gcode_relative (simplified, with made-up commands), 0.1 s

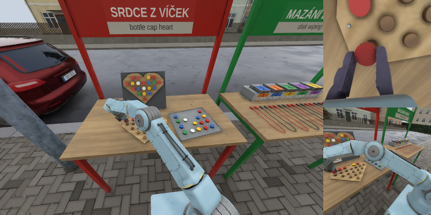R 642 384 66, 24 -25 -94, -71 -70 1, 30. Base. Camera 26 176 658, 78 -8 -62, -10 -100 0

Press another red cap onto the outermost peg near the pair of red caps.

G91 G1 X0.0 Y0.0 Z0.0 A0.0 B0.0 C0.0 S1.5
